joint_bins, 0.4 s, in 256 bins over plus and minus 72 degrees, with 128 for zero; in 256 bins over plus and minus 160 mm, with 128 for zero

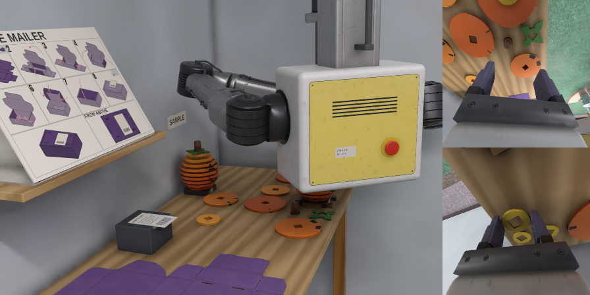R joints 73 43 -92 106 74 -80 -71, 484 -192 39, 0 0 -100, 70 71 0, 51. L joints 101 15 -100 133 93 -77 57, 288 1 185, 0 0 -100, -86 -50 0, 73. Torso joints 285. Base. Camera -1103 532 592, 95 -19 -24, -21 -98 -5

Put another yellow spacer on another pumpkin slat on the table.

128 126 128 129 128 127 131 128 128 128 128 128 128 128 128 199 128 128 128 128
